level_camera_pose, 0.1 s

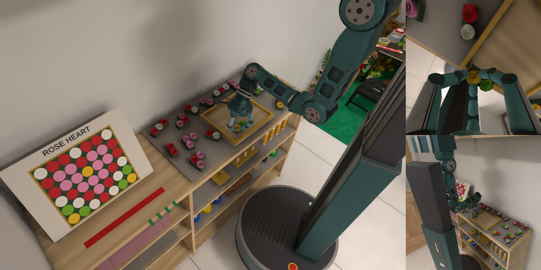R 144 869 802, 0 100 0, 68 0 74, 25, tips 0 -20 152, 19 11 152, -18 11 152. Base. Camera 1731, 0 76 65, 100 0 0
R536717451500600500568500574025t500500500i500500500m500500500 B500500500

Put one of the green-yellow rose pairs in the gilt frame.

R536718451500600500568500573011t500516493i480489489m520489489
